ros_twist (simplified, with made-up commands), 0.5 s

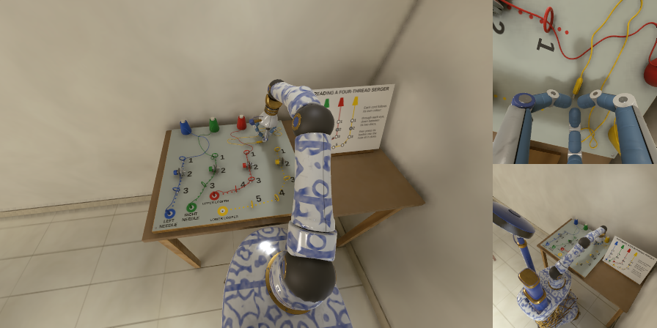R 658 -16 817, 0 14 -99, 99 -14 -2, 11, tips 0 -14 132, 11 6 132, -12 7 132. Base. Head -6 51. Camera 15 142 1426, 62 -7 -78, -11 -99 0

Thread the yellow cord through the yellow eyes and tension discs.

twist: {linear: {x: 0.000, y: -0.021, z: -0.015}, angular: {x: -0.12, y: 0.06, z: -0.59}}
gripper: {position: 0.013}
thumb: {thumb_x: 0.000, thumb_y: 0.000, thumb_z: 0.003}
index: {index_x: 0.003, index_y: 0.002, index_z: 0.001}
middle: {middle_x: 0.000, middle_y: 0.000, middle_z: 0.000}
cmd_vel: {linear: {x: 0.000, y: 0.000}, angular: {z: 0.000}}
head: {pan: 0.00, tilt: 0.00}
